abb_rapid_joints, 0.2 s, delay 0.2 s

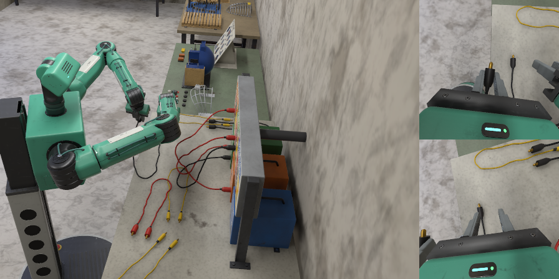R joints 101 -10 -106 74 100 -47 16, 574 287 133, 17 47 -87, 92 -38 -3, 43. L joints 112 55 -112 137 82 -102 141, 424 307 154, 16 44 -88, 89 -46 -7, 21. Torso joints 624. Base. Camera 167 -1456 1287, 28 77 -58, 95 -30 7
T_ROB_R: MoveAbsJ [101.5,-9.8,-106.2,73.5,100.0,-47.0,15.8], vmax, fine, tool0;
T_ROB_R: g_MoveTo 43.1;
T_ROB_L: MoveAbsJ [112.2,55.0,-112.0,137.0,81.7,-102.5,140.7], vmax, fine, tool0;
T_ROB_L: g_MoveTo 21.5;
Set_torso [624.3];
Set_base [0.0,0.0,0.0];

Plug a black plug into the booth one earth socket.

T_ROB_R: MoveAbsJ [99.4,-15.0,-108.9,72.2,96.5,-44.1,18.5], vmax, fine, tool0;
T_ROB_L: MoveAbsJ [123.5,47.0,-111.8,139.0,100.4,-101.4,142.0], vmax, fine, tool0;
T_ROB_L: g_MoveTo 0.1;
Set_base [-0.1,0.0,0.0];
